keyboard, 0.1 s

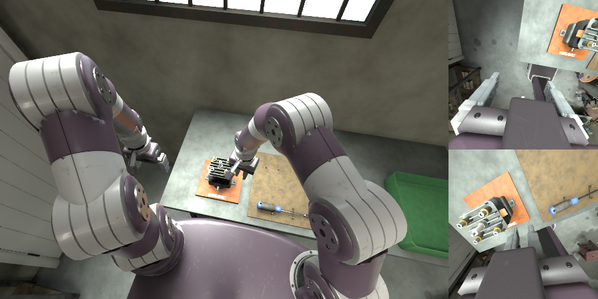R 68 726 365, -1 100 1, 89 1 -45, 20. L -250 638 348, 0 100 -1, 98 0 -20, 94. Base. Camera 1722, 0 84 55, 100 0 0

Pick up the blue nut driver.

R> d20 f6 s9 q9
